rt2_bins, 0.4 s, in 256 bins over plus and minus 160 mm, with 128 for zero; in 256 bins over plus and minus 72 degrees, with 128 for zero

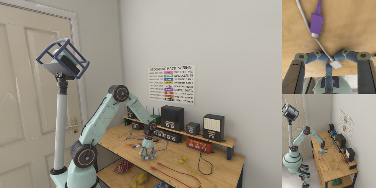R 389 -69 1, -13 8 -99, -66 -75 3, 21, tips 0 -12 133, 19 11 131, -19 11 133. Base. Camera -327 -722 628, 72 68 -15, 68 -73 -5

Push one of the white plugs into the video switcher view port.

0 128 128 128 128 128 128 223 128 133 128 128 128 128 128 128 128 128 128 128
